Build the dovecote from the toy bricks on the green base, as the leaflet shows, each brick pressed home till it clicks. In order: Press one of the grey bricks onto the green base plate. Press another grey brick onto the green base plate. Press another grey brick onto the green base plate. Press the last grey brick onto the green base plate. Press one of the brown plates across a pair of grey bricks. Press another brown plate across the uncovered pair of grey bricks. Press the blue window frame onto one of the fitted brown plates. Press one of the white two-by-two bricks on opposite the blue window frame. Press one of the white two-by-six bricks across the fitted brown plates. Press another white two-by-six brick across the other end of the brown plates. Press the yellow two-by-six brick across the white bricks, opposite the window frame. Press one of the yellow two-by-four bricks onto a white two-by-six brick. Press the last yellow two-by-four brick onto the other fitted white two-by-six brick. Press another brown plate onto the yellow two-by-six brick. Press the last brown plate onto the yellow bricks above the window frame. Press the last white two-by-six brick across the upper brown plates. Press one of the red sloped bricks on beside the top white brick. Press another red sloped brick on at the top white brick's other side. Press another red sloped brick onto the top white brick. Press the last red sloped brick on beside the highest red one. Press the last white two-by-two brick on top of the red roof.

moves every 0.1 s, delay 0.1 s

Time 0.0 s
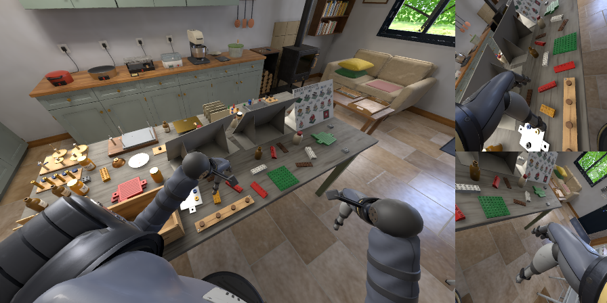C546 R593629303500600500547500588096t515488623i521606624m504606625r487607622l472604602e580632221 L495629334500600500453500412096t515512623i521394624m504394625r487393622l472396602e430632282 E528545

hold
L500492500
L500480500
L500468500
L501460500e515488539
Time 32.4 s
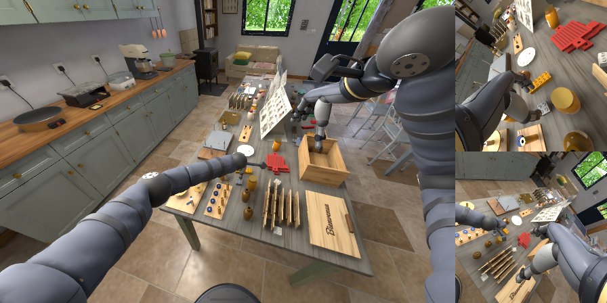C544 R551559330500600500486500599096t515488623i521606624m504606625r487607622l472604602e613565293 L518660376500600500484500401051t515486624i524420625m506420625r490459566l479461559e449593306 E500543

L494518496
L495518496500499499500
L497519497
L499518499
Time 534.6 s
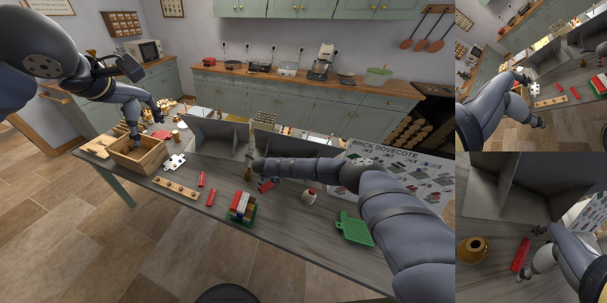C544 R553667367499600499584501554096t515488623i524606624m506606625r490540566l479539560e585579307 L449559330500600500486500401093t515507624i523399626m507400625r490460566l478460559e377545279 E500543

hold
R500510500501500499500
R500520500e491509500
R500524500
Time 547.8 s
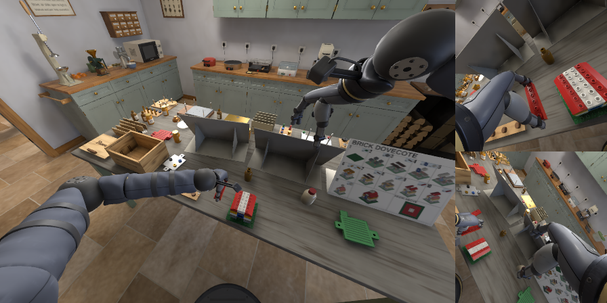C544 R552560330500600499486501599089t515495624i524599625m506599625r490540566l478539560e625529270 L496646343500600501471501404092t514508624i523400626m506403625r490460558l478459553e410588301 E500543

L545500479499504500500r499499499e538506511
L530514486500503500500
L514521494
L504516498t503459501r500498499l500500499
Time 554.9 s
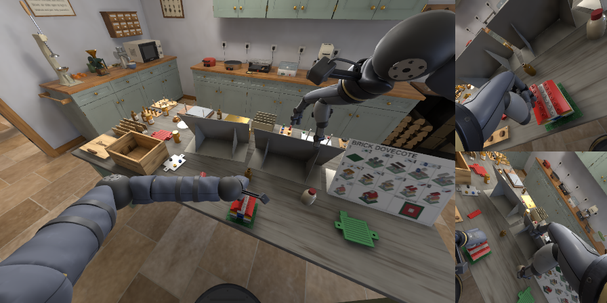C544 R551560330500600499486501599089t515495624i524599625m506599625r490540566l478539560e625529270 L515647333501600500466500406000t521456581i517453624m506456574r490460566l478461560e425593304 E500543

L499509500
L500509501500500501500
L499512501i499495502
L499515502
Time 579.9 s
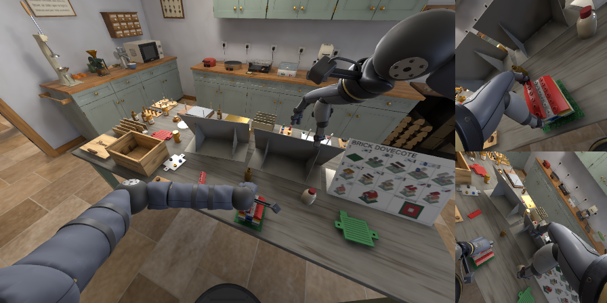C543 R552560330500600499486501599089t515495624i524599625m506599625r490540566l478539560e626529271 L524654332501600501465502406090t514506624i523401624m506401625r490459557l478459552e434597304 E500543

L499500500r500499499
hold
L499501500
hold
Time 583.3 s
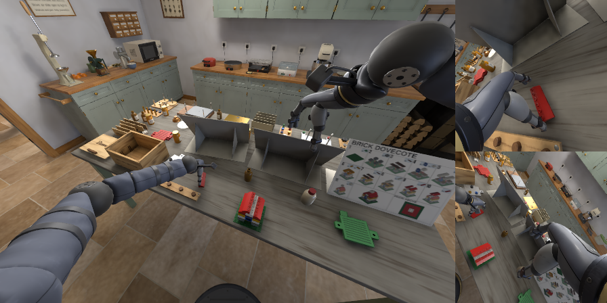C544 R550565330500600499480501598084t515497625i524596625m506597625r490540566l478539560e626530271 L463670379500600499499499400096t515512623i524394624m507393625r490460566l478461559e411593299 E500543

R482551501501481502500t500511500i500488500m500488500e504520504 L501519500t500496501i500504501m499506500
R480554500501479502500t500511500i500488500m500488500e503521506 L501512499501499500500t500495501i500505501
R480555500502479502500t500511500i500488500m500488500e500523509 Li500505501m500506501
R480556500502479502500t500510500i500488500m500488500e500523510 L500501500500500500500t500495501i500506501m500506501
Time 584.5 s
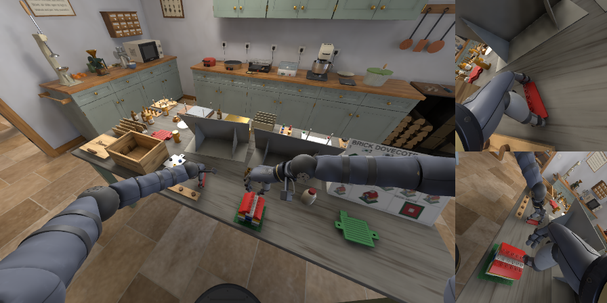C544 R526636331492600503410491542020t516530624i524565625m506565625r490540566l479539559e618559289 L463676379500600500500500400090t515505625i524400625m506400625r491460561l479460555e414597298 E500543

R497530501501493500500 L500469500e487484503
R499516500501497500500 L500459500t501461500m500521499r500499497l500499498e485478504
R500505499 L499460499
L500474499
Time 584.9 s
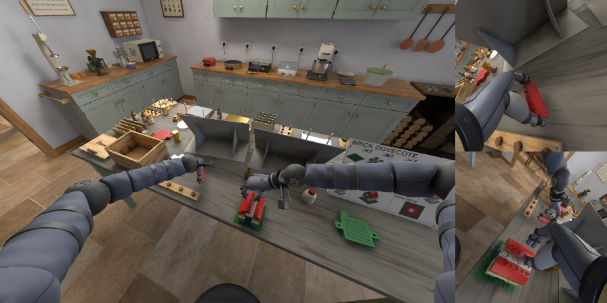C544 R525645331492600504407491536025t515527625i524567625m506567625r490540567l479539560e615563291 L464663379500600500500500400090t515505625i524400625m506400625r491459558l479459553e410592299 E500543

L500490500r499499499l500499498
R500500501
hold
R500501500t500502499i500497500m500498500 Lr500498499
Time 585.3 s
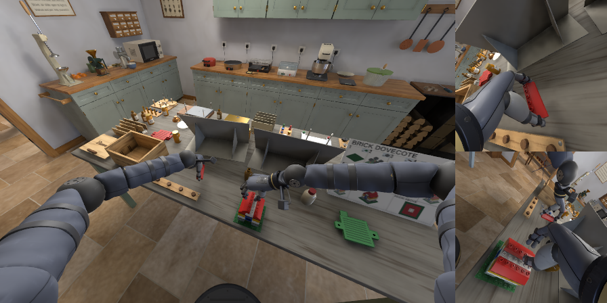C544 R525645331492600504407491536025t515527625i524567625m506567625r490540567l479539560e615563291 L463659379500600500500500400090t515505625i524400625m506400625r490458557l478458551e408589299 E500543

R500504498499500500500t500506499i500499500r500500499l500500499
R499508498t500502500i500498500
R499510499t500504499m500499499
R500509500t501509497i499495499m500496498r500500497l500500498
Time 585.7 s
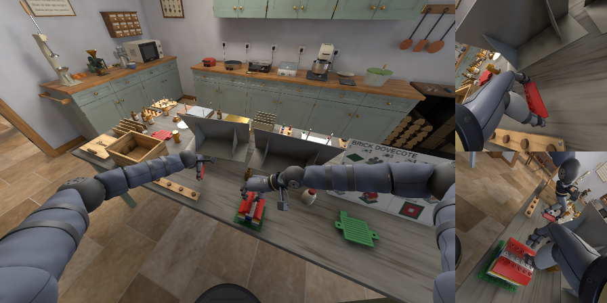C544 R525648331492600503407491536019t515531624i524565625m506565625r490540566l479539559e615565291 L463659379500600500500500400090t515505625i524400625m506400625r490457556l478458551e408589299 E500543

R500507500t500498500i500499500m500500501r500500501l500500501
R500506500m500501501r500500501l500500501
R500507499t499493502
R500509499t499496502i500498500m500498500
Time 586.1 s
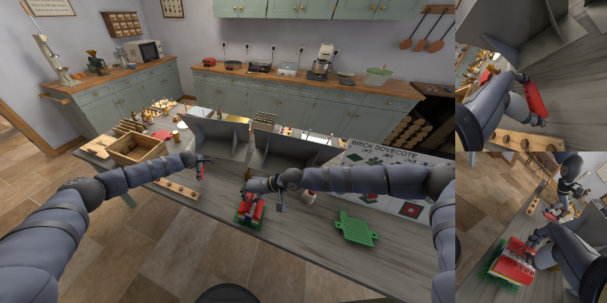C543 R525649331491600504407491536015t516534623i524564625m506564625r490540566l478539560e614566292 L463659379500600500500500400090t515505625i524400625m506400625r490457556l478458551e408589300 E500543

R501512500t500501500m500497499r500500499l501500499
R501515500t501511497i499493498m500492497r500500497l501500497
R501517500t502520493i498489496m499489495
R500519500t502516495i499492497r500500497l501500497
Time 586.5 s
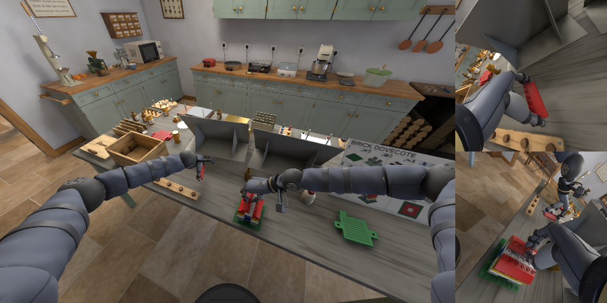C543 R524650332491600504407490536008t515537621i523560624m506561624r490540564l479539558e614566293 L463659379500600500500500400090t515505625i524400625m506400625r490457556l478458551e408589300 E500543

R500522500t501510498i499496499m500493498r500500497l500500498
R500524500t501504500i500499500m500497499r500500497l500500498
R500525500t500498501i500502500m501499500r500501498l500501498
Rl500501499
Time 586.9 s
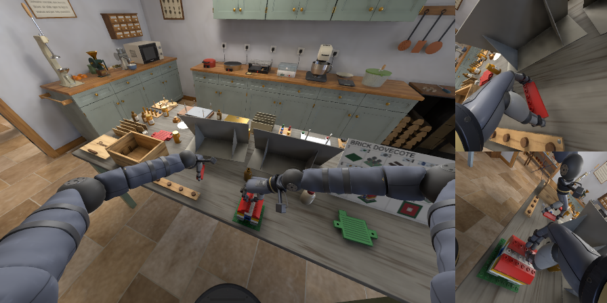C543 R524650333491599505407489536007t515538621i523560624m506561624r490540560l479540555e614567294 L463659380500600501500501400090t515505625i524400625m506400625r490457556l478458551e407589301 E500543

Rt500498502r500501500
Rm500499501r500501501l500500501
Rr500500502l500499502
hold
R500525500i500500501
R500528500496499498500t500497503i501501501m500501501r500500501l500500501
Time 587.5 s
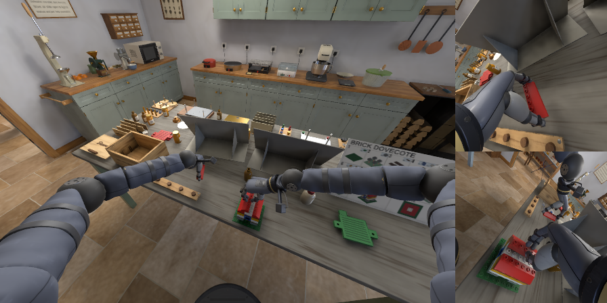C543 R524650333491599505407490536009t515537620i523561624m506561624r490541562l478540556e614567294 L463658380500600500500500400090t515505625i524400625m506400625r490457556l478458551e408589301 E500543

R499530499t500493504i501503501m500503501r500500502l500500502
R499526499t500490504i501505501m500505502l501499502
R499521499t500486504i500507500m500507501r500500502l500500502
R499517500t501483505m500506501r500500502l500500502
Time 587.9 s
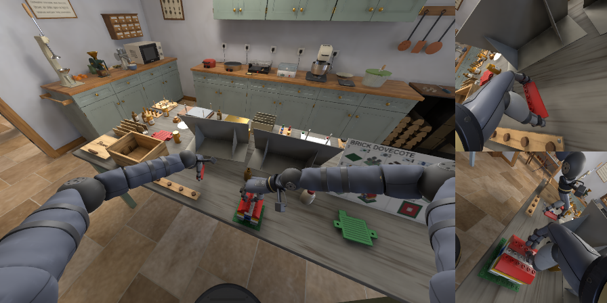C543 R524650333492600504407492536013t514537620i524565625m506565625r491540564l479539558e613567295 L463658380500600501500501400090t515505625i524400625m506400625r490457556l478458551e407589301 E500543

R500515500t501481506i500503500m500503500
R501515499498500500500t501481506e496503503
Rt500480506m500499500
Rt501479505
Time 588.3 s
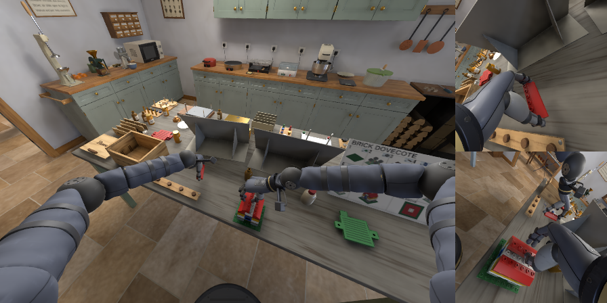C543 R524650332492600502407492536022t515532622i524569625m506569625r490540566l478539560e613565294 L463659379500600500500500400090t515505625i524400625m506400625r490457556l478458551e408589300 E500543

R504518498t501478504
R505521498t501477504 Lt501462500i499521503
R505524497t501476503 L502502502
R501514500t500495500
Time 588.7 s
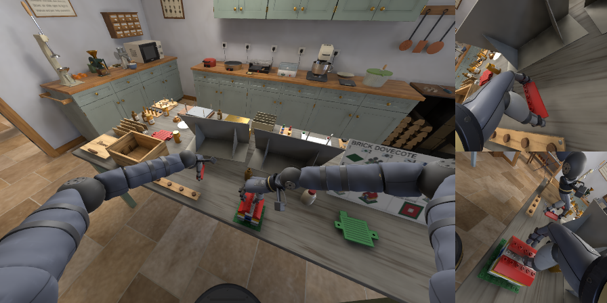C543 R524652332493600502407493536038t516516626i524569625m506569625r490540566l478539560e613566294 L464659379500600500500500400090t515505625i524400625m506400625r490457556l478458551e408589300 E500543

R503518497t498499499 L500500501
R503519497t498502499 L499501501
Rt499504500
Rt499505500
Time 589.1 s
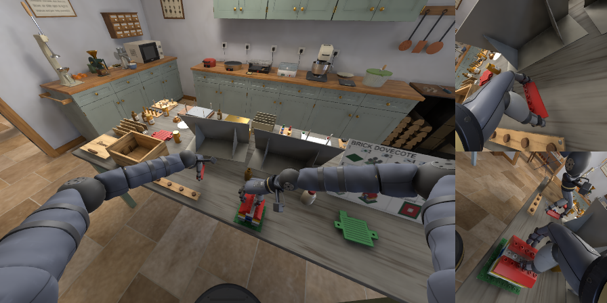C543 R524653332494600501407494536038t515516625i524569625m506569625r490540566l478539560e612567295 L463659379500600500500500400090t515505625i524400626m506400625r490457556l478458551e408589301 E500543

R503518499t499506500
Rt499508500
Rt499509500
Rt499510499
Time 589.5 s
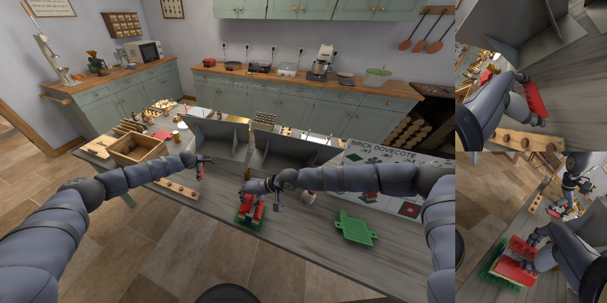C543 R524653332495600501407495536037t515517625i524569625m506569626r490540566l478539560e612567295 L463659379500600500500500400090t515505625i524400626m506400625r490457556l478458551e408589301 E500543

Rt499511499
Rt499510499i500502500m500502500
R501515499
R501512499t498511499i500502500m500502500
R501507500t499511498m500501499
R500502500
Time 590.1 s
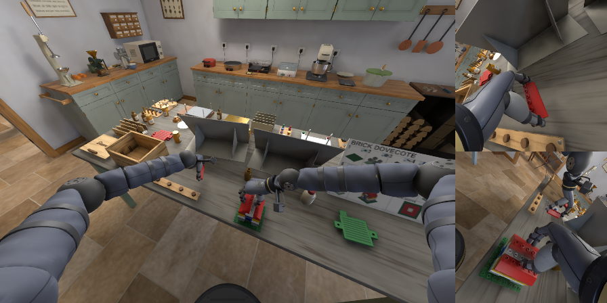C543 R525653332495600501407495536037t515519625i524572625m506572626r490540566l478539560e612566295 L463659379500600500500500400090t515505625i524400626m506400625r490457556l478458551e408589300 E500543

R499493500t499510498i500499500
R499484500t499507499
R500477499t499501500
R500475499t500494501m500499501
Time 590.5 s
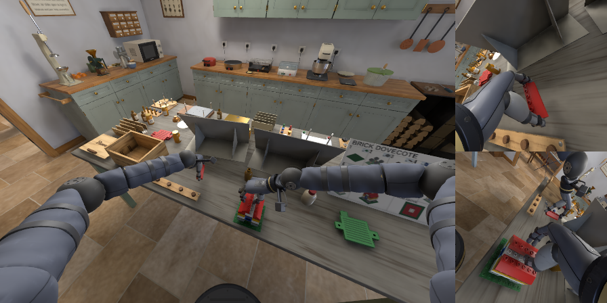C544 R525649330493600501407493536027t514530623i524572626m506572625r490540566l478539560e614565292 L463659379500600500500500400090t515505625i524400626m506400625r490457556l478458551e408589299 E500543

R500477500t501493501
R500482500t501494501e502487499
R500490500e499491501
R499496500e500498500
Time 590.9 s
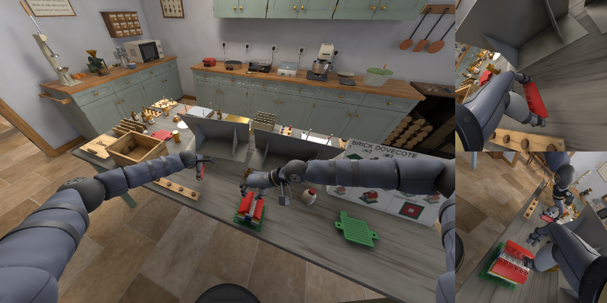C544 R525640331492600501407492536032t515524624i524571626m506571626r490540566l478539560e616560291 L463659379500600500500500400090t515505625i524400626m506400625r490457556l478458551e408589299 E500543

hold
hold
hold
hold
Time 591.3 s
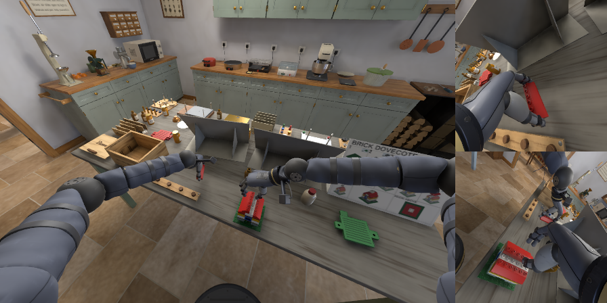C544 R524639331492600501407493536034t515523624i524571626m506571626r490540566l478539560e616560291 L463659379500600500500500400090t515505625i524400626m506400625r490457556l478458551e408589299 E500543

R506484500499506499500t500495500i500504500m500505500
R512466500499513499500 L502498499
R516452500499518499500i500504500 L510487492500502500500
R518447499498521499500 L520476484500504500500
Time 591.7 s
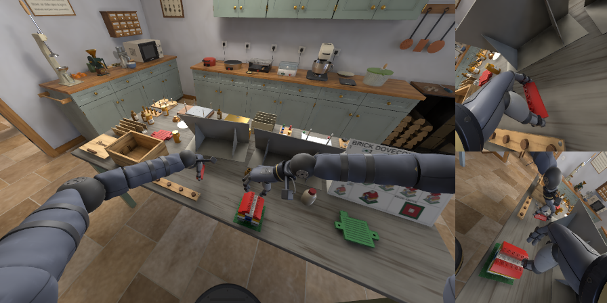C544 R529626331494600501414494551042t515518624i524575626m506576626r490540566l478539560e621554285 L465657377500600500499500400090t515505625i524400626m506400625r490457556l478458551e408588299 E500543

R520443499498522498500e514476478 L531473476500506500500
R520442499498522498500e511474479 L540476469500507500500
R519442500499522498500 L545479466500507500500e509495507
R519442500499522499500 L547482465500507500500e514496509
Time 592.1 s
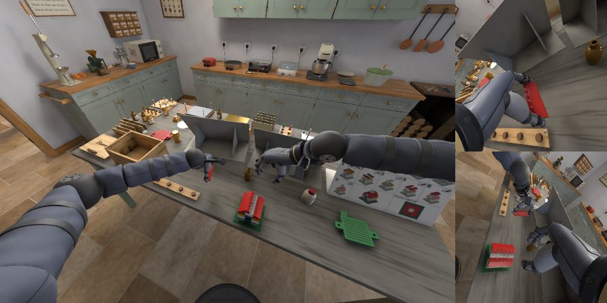C544 R537602331496600501435497576043t515518624i524576626m506576626r490540566l478539560e627544276 L481646366501600500490500401090t515505625i524400626m506400625r490457556l478458551e409586301 E500543

R520442500498523498500 L548484464500507500500
R519442500498523498500 L548486463499507500500
R519442500498522498500 L549488463499507500500
R518444500499521498500e496475493 L549491463500507500500e531502510
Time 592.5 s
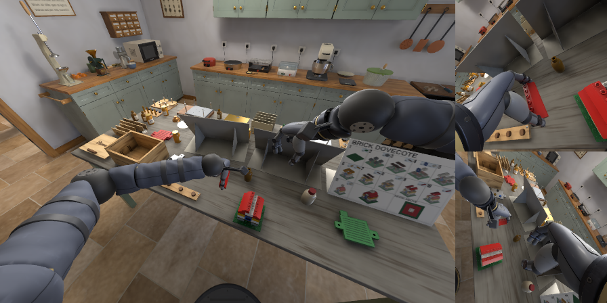C544 R546577331498600500464499593043t515518624i524576626m506576626r490540566l478539560e628535270 L502640350500600500479500402090t515505625i524400626m506400625r490457556l478458551e418586305 E500543

R516450500499519498500e494475495 L549493463500507500500
R513459500499516498500 L548495463500507500500
R508476500499509499500 L546500465499507500500t502462500i498522502
L541506469499507500500
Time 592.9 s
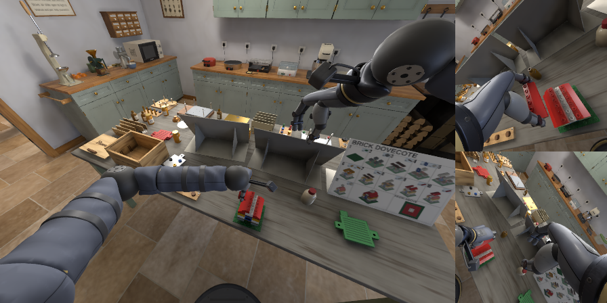C544 R551560331500600500485500599043t515518624i524576626m506576626r490540566l478539560e626528269 L520638336500600500471500404090t515505625i524400626m506400625r490457556l478458551e429587308 E500543

R500500500 L528515479500505500500
L515520489e513508497
L505514496500501500500
hold
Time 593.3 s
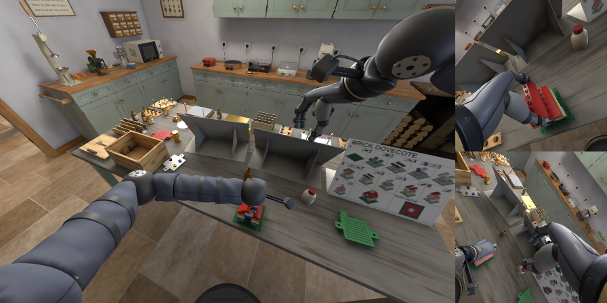C544 R552560330500600500486500599043t515518624i524576626m506576626r490540566l478539560e625527268 L530645328500600500465500406090t516505625i523400625m506400625r490457556l478458551e440592307 E500543

L499501500
hold
L500501500
L499506500500500499500
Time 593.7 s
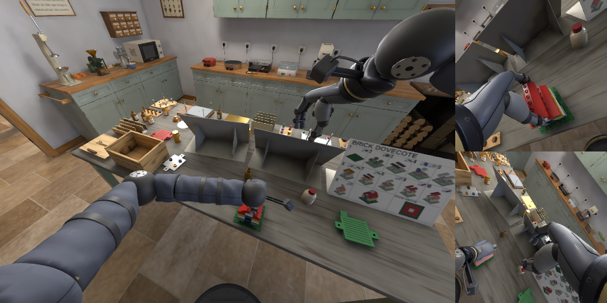C544 R552560330500600500486500599043t515518624i524576626m506576626r490540566l478539560e625527269 L530645328500600500465500406090t516505625i523400625m506400625r490457556l478458551e440592307 E500543

L499512500
L498514500
L498513500t500462500
L498510500
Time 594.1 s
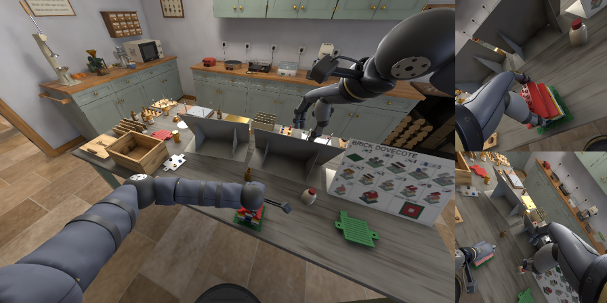C544 R552560330500600500486500599043t515518624i524576626m506576626r490540566l478539560e626527269 L530650328501600500465500407090t516505625i523400625m506400625r490457556l478458551e440595306 E500543

L499507500
hold
L500502500
hold
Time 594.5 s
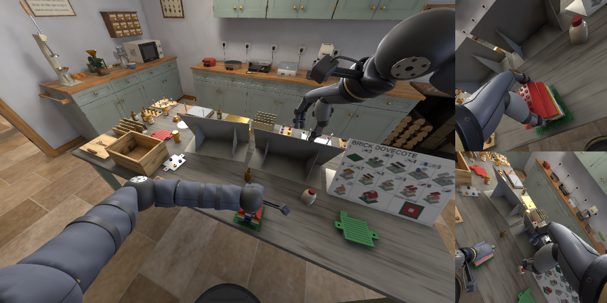C544 R552560331500600500486500599043t515518624i524576626m506576626r490540566l478539560e625527269 L530652329501600500465500406090t515505625i523400625m506400625r490457556l478458551e440596305 E500543

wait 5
L500505500
L500508500
L500508500
hold
L500507500
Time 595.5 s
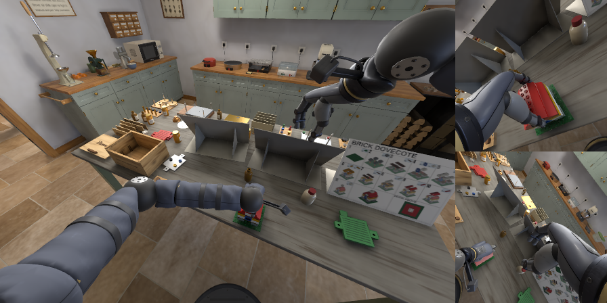C543 R552560331500600500486500599043t515518624i524576626m506576626r490540566l478539560e626528269 L530652329501600500465501406090t515506624i523400626m506400625r490457556l478458551e440596306 E500543

L499506500
L499505500
L499504500
hold
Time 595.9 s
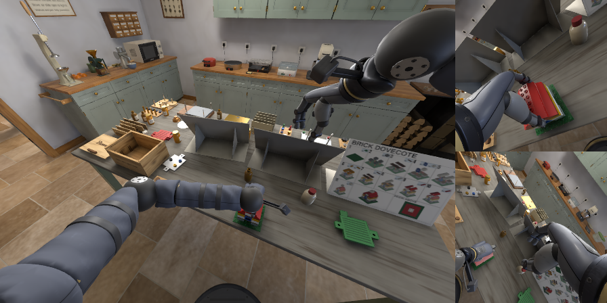C544 R552560331500600500486500599043t515518624i524576626m506576626r490540566l478539560e626528269 L530652329501600500465500406090t515506624i523401626m506401625r490457556l478458551e440596305 E500543

hold
L500501500t500480502i500510502m500510500
L500499500t499500500i500500501m500500501
L500499500t500502500i500499500m500499500
Lt500502500i500498500m500498500
L499498500t500502500i500498500m500497500
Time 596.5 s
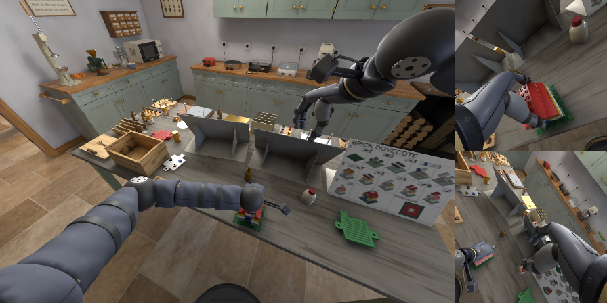C544 R552560330500600500486500599043t515518624i524576626m506576626r490540566l478539560e625527268 L530651329501600500465500406096t515510624i523399626m506399625r490457556l478458551e440596305 E500543

L499496499t500502499i500495498m500495500r500501502l500501501
L500491500t500503499r500504504l501502505
L500486500t500502499r500501505l500501504
L500483500t500501500r500501503l501502504e500489505
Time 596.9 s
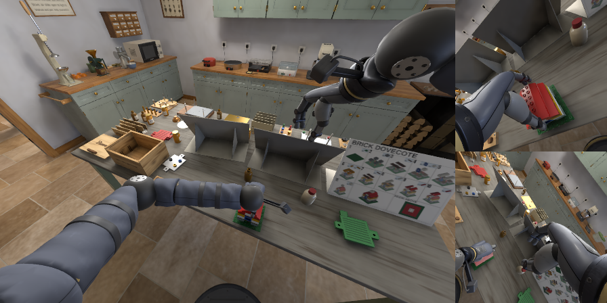C544 R552560330500600500486500599043t515518624i524576626m506576626r490540566l478539560e626527269 L530649329501600500465500406096t515512623i523394624m506394625r490459559l479460554e440595305 E500543

L500485500r500499504l500501504
L500491500l501501504
L500497500r500499503
Lr500500502
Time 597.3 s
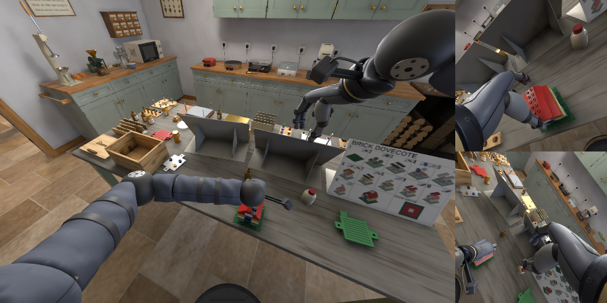C544 R552560331500600500486500599043t515518624i524576626m506576626r490540566l478539560e625528269 L530644329501600500465500406096t515512623i523394624m506394625r490459563l479461558e439592307 E500543

Ll500500501
Lt501500500i500502501
Lt518491502i501495498m500497500r500501501
Lt548461497i502483492m500484497r500503515l500501504
Lt559431479i503469480m499471491r496478547l497492529
Lt537412460i502473480m499463482r493427549l487458544
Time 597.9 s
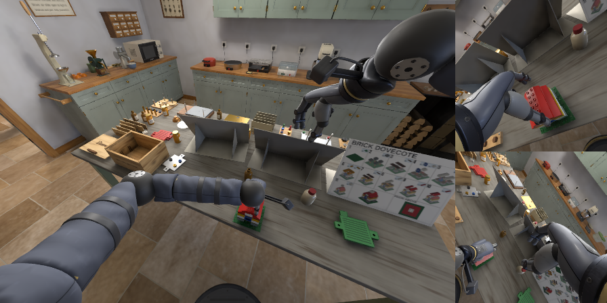C544 R552560330500600500486500599043t515518624i524576626m506576626r490540566l478539560e625528269 L530644329501600500465500406096t537501625i524388621m506388625r490461569l479462561e439592307 E500543

Lt495419455i501483485m499471481r492398515l478424524
Lt477449470m499485488r496419485l482430500
Lt485482490m499494494r500471486l494462487
Lt494499502i497503503m499506505r501497497l500486490
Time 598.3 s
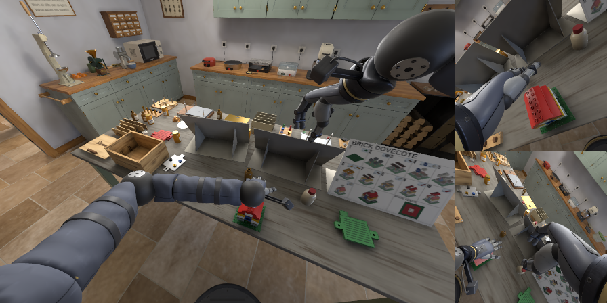C544 R552560330500600500486500599043t515518624i524576626m506576626r490540566l478539560e626528269 L530644329501600500465500406031t566403577i526363604m505350605r482365607l459393598e439592307 E500543

Lt496514510i491533520m499542521r501526515l502502501
Lt487527513i491567524m500590507r504568511l507538513
Lt476539507i494574515m502594468r506591477l515573496
Lt469542495i500556501m503560450r506569452l516569467
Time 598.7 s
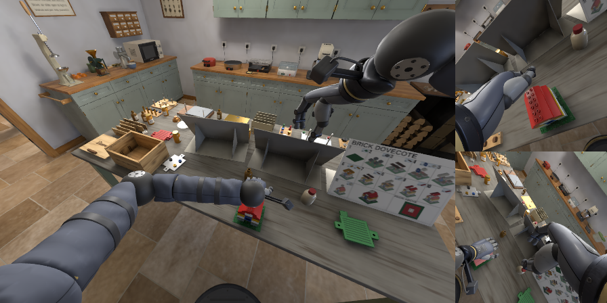C544 R552560330500600500486500599043t515518624i524576626m506576626r490540566l478539560e626528269 L530644329501600500465500406000t551418589i516410628m503419622r486411619l465406603e439592307 E500543

Lt476531492r503528454l505539458
Lt486518496i501510498l505509476
Lt495505498i500504499m500501497r500500492l504500493
L500501499t498502498i500503499l501499496
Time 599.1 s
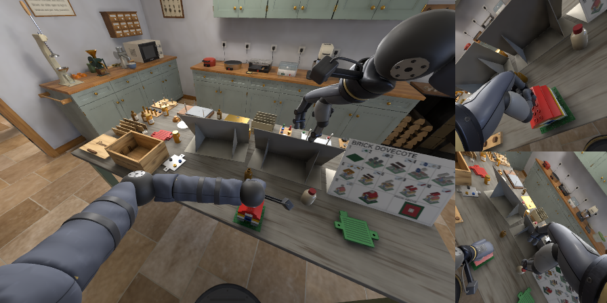C544 R552560330500600500486500599043t515518624i524576626m506576626r490540566l478539560e626528269 L530644329501600500465500406000t523454582i517450625m506456576r490460569l477462563e439592307 E500543

L498507498m500500499
L497512497500500501500i500501500
L498513499
L500511500
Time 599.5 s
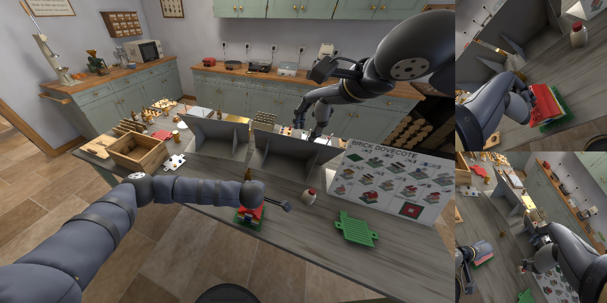C544 R552560330500600500486500599043t515518624i524576626m506576626r490540566l478539560e625528269 L529647328500600500465500406000t522455580i517452624m506456574r490460566l478461560e439593306 E500543

L500509502
L499512501
L499516501
L499519502i499497501
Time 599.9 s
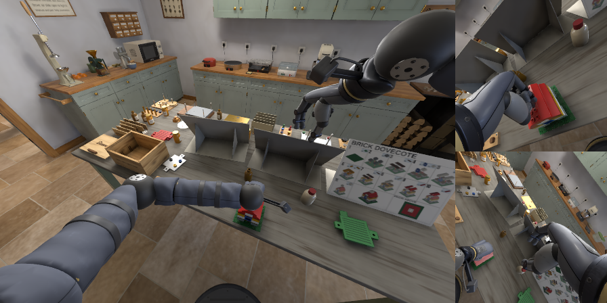C543 R552560331500600500486500599043t515518624i524576626m506576626r490540566l478539560e626528269 L530649330501600501465501406000t521456580i518456623m506456574r490460566l478461560e440594306 E500543

L499522502i499496501
L498524501
Li498491503
L498520498i498490504
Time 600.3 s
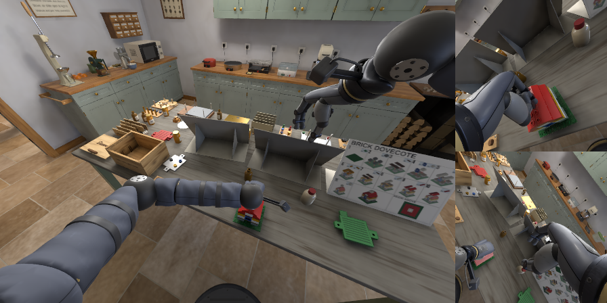C543 R552560331500600500486500599043t515518624i524576626m506576626r490540566l478539560e626528270 L530650331501600501465502407000t521458581i519461621m506456574r490460566l478461560e440595306 E500543

L498512496i498489504e499502500
L497503494i498488504e498498502
L497494494i498488504e498496502
L498487496i498490503e498494502
